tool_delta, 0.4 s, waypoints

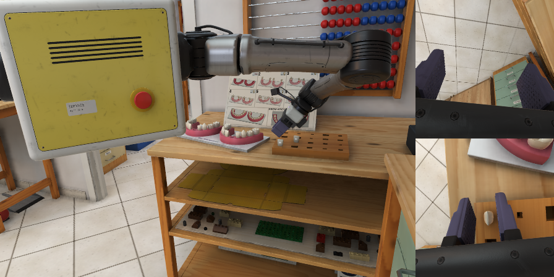R 229 330 1015, -63 76 19, 30 1 95, 29. L -403 55 1045, 0 100 0, 93 0 36, 94. Base. Camera 1196, -2 32 95, 100 6 0

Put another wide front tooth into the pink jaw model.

R488499505493502506500 L501500500
